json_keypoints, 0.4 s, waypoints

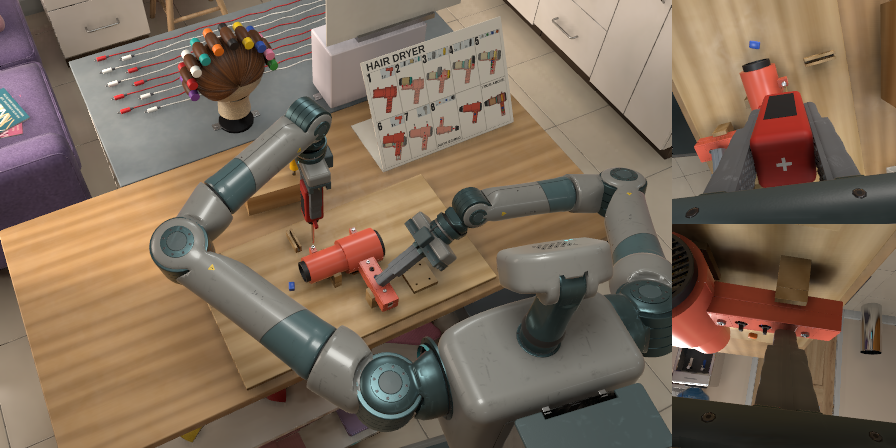R 446 103 94, -13 81 -58, -99 -16 0, 0. L 584 227 249, 0 0 -100, 100 5 0, 42. Base. Camera -367 462 1502, 57 -17 -80, -29 -96 0
{"right": {"points": [461.2, 6.5, 163.6, 455.7, 104.8, 94.4, 436.0, 101.7, 94.3]}, "left": {"points": [583.2, 227.3, 368.8, 614.5, 228.6, 248.9, 552.7, 225.6, 248.7]}, "base": [0.0, 0.0, 0.000]}

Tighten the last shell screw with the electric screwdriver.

{"right": {"points": [461.8, 6.6, 160.8, 455.4, 104.5, 90.9, 435.7, 101.1, 90.9]}, "left": {"points": [584.0, 228.4, 348.3, 609.8, 229.4, 228.3, 558.0, 226.8, 228.4]}}
